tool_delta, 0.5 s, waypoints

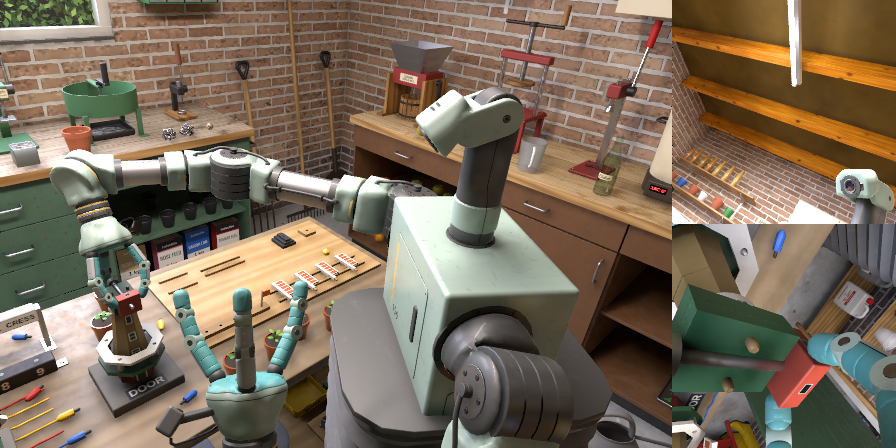R -370 570 733, 36 85 -38, 59 -52 -61, 95, tips 0 -111 129, 25 11 149, -26 10 149. L -89 338 438, -11 -83 55, 16 -57 -81, 142, tips 0 82 147, 71 -41 147, -71 -41 147. Base. Camera 813, 2 48 88, 100 -5 0

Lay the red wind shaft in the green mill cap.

R500497504500500500485t500499500i498502498m502502498 L500500500500500500500 B500500500
